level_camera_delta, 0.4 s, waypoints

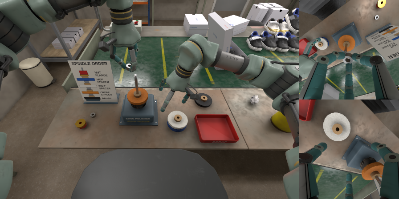R 88 445 372, -20 98 0, -98 -20 -1, 121, tips 0 -69 147, 60 34 147, -59 34 147. L -76 287 402, 0 100 0, -100 0 0, 19, tips 0 16 144, 17 -9 146, -14 -9 144. Base. Head 0 50. Camera 1384, 0 77 64, 100 0 0

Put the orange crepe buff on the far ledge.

R438496534500500504501t500500500i501500500m500500500 L400537475500500499486t500491495i480510489m517504492 B500500500 E500499
